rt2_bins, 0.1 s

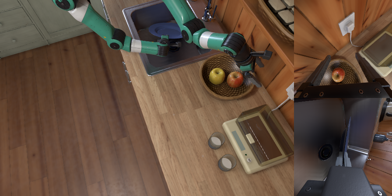R 0 251 865, -73 39 -56, -49 27 83, 3. L 533 455 1118, 25 59 -77, 82 -55 -15, 80. Base. Camera 880 -99 1940, -44 9 -89, 31 95 -6

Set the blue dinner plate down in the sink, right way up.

0 128 128 123 128 128 128 255 128 128 128 128 128 128 0 128 128 128
